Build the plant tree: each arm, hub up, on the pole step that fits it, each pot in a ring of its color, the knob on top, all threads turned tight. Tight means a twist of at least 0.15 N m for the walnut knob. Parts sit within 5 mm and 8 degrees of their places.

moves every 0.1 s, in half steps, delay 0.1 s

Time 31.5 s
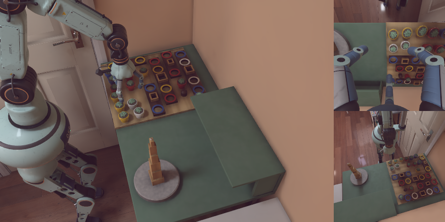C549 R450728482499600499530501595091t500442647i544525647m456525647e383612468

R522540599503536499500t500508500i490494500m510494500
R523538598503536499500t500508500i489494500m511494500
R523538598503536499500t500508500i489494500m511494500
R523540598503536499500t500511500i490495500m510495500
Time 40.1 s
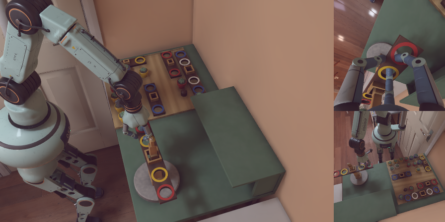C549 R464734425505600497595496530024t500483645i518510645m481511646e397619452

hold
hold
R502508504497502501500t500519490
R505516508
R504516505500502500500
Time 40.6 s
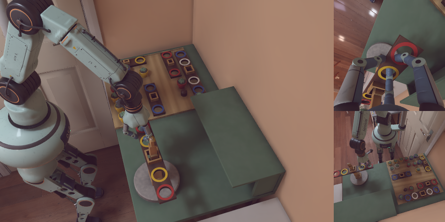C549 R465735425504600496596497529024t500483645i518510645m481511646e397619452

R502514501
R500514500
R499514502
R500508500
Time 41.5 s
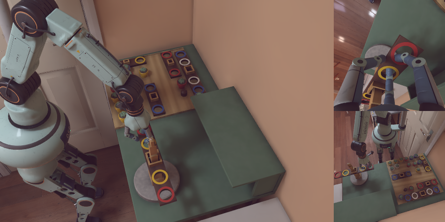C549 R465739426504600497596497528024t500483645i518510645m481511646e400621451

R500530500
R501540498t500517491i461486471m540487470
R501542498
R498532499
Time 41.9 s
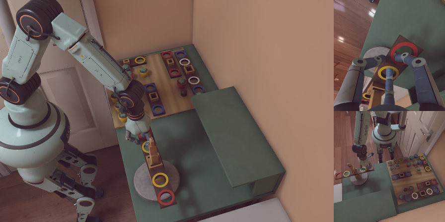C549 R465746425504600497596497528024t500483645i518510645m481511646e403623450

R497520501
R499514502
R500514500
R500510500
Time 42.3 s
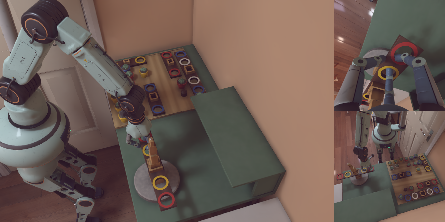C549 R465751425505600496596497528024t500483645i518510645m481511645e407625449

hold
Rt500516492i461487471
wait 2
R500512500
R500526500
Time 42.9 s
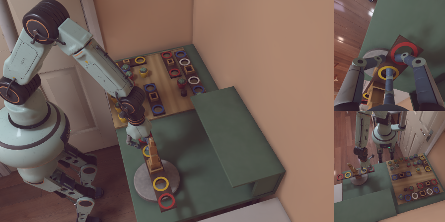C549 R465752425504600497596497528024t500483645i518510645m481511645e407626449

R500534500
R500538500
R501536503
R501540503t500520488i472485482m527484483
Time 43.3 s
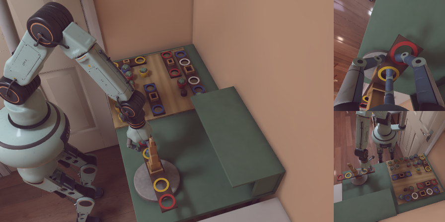C549 R465757425505600496596496528023t500483645i518510644m481511644e411629448

Rt500507497i490494496m511494496
Rt500493503i511504505m490504504
R500500500t500481505i520511508m483510507
Rt500483504m484510506
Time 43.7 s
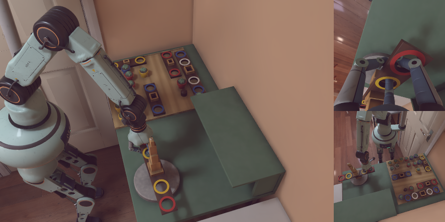C549 R465762425505600496596497528012t500486644i511506642m487507642e413631447

Ri510506503m489507503
Rm494504501
Rm498501500
Rt500499500i501501500m501499500
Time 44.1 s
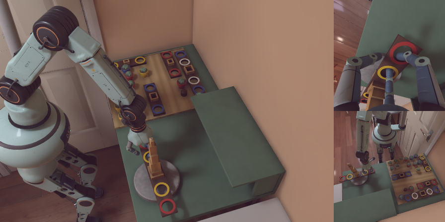C549 R465762425505600496596497528041t500472646i524514646m474515647e413631447

hold
hold
hold
R500486500
R499470502t500494500i505503500m494503500
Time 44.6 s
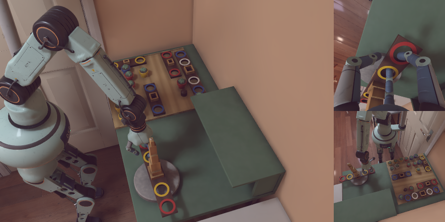C549 R465761425505600496596497528042t500471646i525514646m475514647e412630447

R494468513t500493500i506504500m494504500
R487474527501500503500i505503500
R475484551
R466492573501498503500
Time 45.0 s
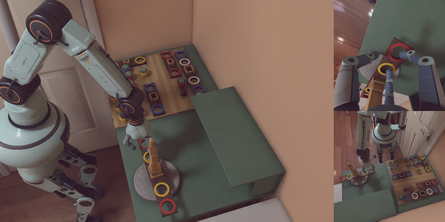C549 R463755430504600496596497528055t500464646i530518646m470518647e409627450

R461498584503498502500
R459504588
R458508589503500502500
R459508588502498504500
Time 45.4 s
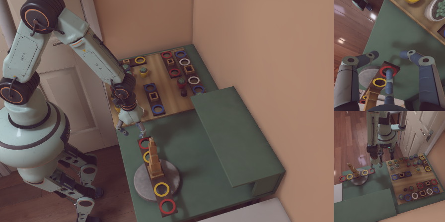C549 R453756450503600498596498529056t500464646i531518646m469518647e403622459

R458508589502498504500
R459508588503498502500
R459508583505498503500
R464506576
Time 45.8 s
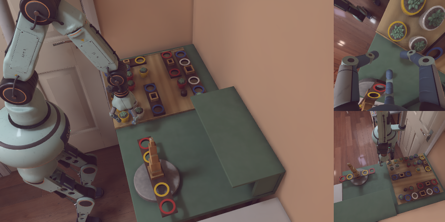C549 R444758469501600499595500530056t500464646i531518646m469518647e400620467

R474504559
R483504539
R493502519
R498500506502500501500
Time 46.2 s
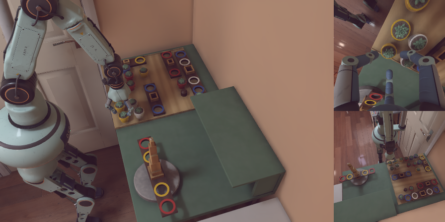C549 R440758478501600499595500531056t500464646i531518646m469518647e399619470

hold
hold
hold
R498512499
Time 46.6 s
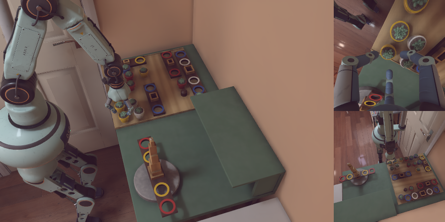C549 R440758479500600500595500531056t500464646i531518646m469518647e399619471

R497524501
R496534502
R496540502t500506500i495497500m504497500
R497536501t500510500i492495500
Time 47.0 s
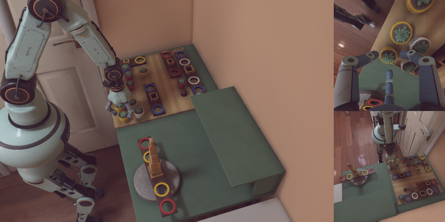C549 R439764479500600500595500531056t500464646i531518646m469518647e402622471

R500526500t500505500i496498500m504497500
R500514500i496498500m504498500
R500506500t500505498i494497498m507496498
Rt500517494i481489492m519489492
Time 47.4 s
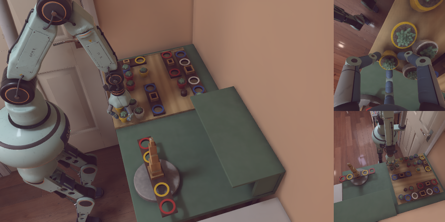C549 R439769479500600500595500531045t500470647i525515647m473516647e407625472

Rt500526489i471483483m530482483
R500498500t500528487i468481480m533481480
R500484500t500526487i470482481m532481481
R500468496t500524489i471483483m530481483
R500458474t500523490i472484484m528482484
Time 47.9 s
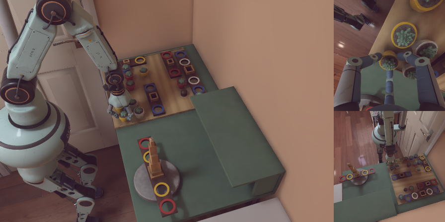C549 R439768479500600500595500531040t500473646i523514646m474516646e406625472

R500454448500498500500i473484484
R500458422500490500500t500522490
R501466408499480502500i474484485m527482485
R503474402497472501500
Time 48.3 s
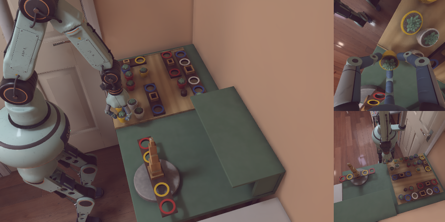C549 R439758468500600501594499534041t500473646i523514646m474516646e398619466

R505478399498466499500
R505482394498466499500
R508484394497464501500
R509486397497464501500
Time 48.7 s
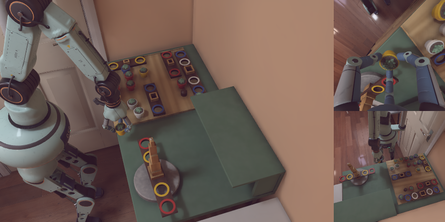C549 R440753447501600501584499555041t500473646i523514646m474516646e395617457

R510488398497464501500
R513490397497466501500
R516490396497466501500
R521492395497464501500
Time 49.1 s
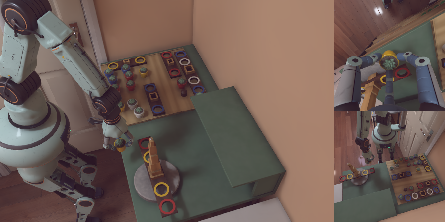C549 R442750425500600501567499575041t500473646i523514646m474516646e396619449

R526492398497464501500
R533494400497464501500
R540494407498466499500
R553494413498466499500m526481485
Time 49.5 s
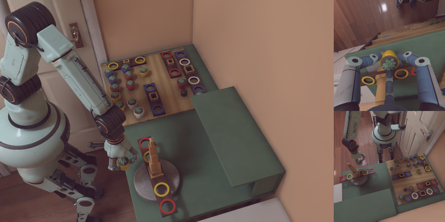C549 R448748402500600500544500590041t500473646i523514646m474516646e400623439

R565496423498464499500
R582498438498464499500
R590500455498466499500
R593502476498468499500
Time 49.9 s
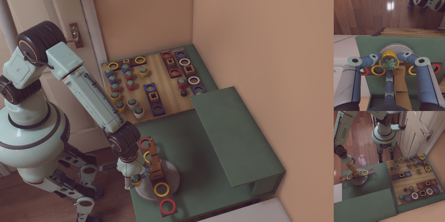C549 R465747384500600501516500599041t500473646i523514646m474515646e411636428

R589504490498472499500
R566506501498482499500
R542508505
R521504504499498497500
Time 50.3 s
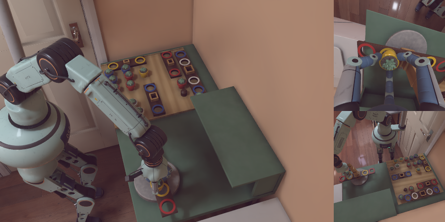C549 R480748382499600500499500600041t500473646i523514646m474515646e418644426

hold
hold
R499500502
hold
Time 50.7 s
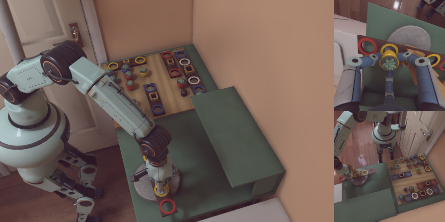C549 R483749383500600500498500600041t500473646i523514646m474515646e419646426

hold
hold
R498512499
R498524499
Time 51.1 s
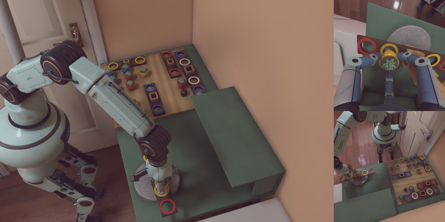C549 R483749383500600500498500600041t500473646i523514646m474515646e419645426

R498536499
R498540499t500517493i481487490m521485490
R498534499t500506498i493495497m507495497
R500524500t500499500i501501500m499500500
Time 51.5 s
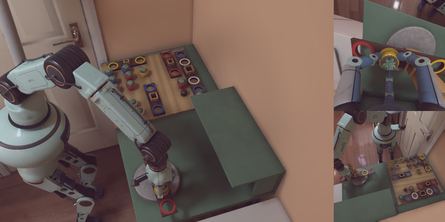C549 R482757383500600500498500600041t500472646i523514646m474515646e421648425

R499512502t500497500i502502500m497502500
Rt500496500i504503500m496502500
R500502500t500494500i507504500m495503500
Ri508504501m497502500
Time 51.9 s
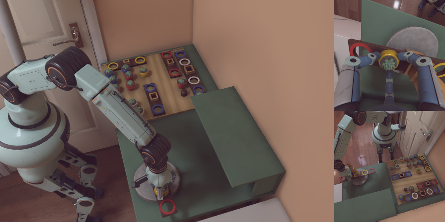C549 R482759383500600500498500600051t500467646i527516646m469518646e422650425

Ri507504501m499500500
Ri506503501
R500492500i506503501
R500474500m501500500
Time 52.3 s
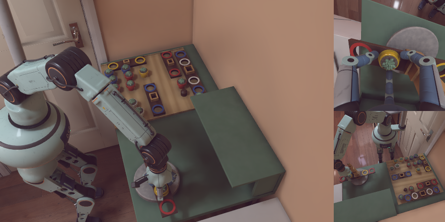C549 R482759383500600500498500600057t500464646i531519646m468518646e422650425

R508450498i500500501
R523426493i497498500
R545418496
R566426508
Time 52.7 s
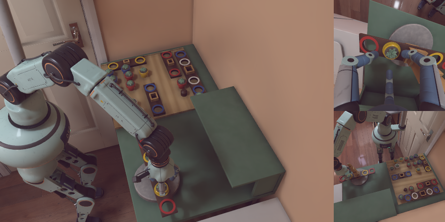C549 R486746382501600500498500600058t500464646i533519647m469518646e420647426

R572440532
R570452558
R558466580
R544480594
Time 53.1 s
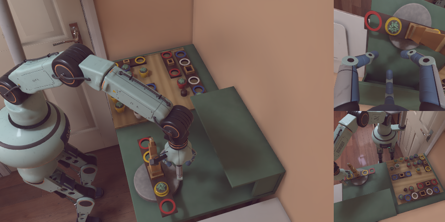C549 R500734391500600499498501600057t500464646i532518647m469518646e425651429

R533488601502504501500
R525492606502510501500
R519498609501514498500
R513500607501514498500
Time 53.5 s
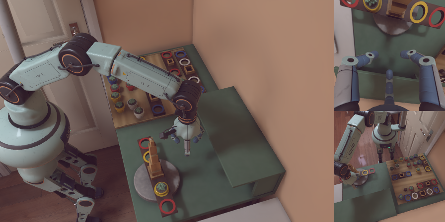C549 R508731416500600499504501600057t500464646i532518647m469518646e427648443

R509502610502514501500
R506504606502514501500
R505506608502516501500
R505506608500516500500
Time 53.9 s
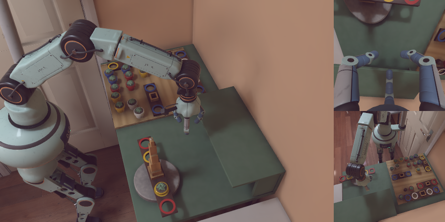C549 R509732437500600500514500599057t500464646i532518647m469518646e427645451

R502508605500514500500
R501510607503514499500
R500512609503514499500
R500512609502514501500
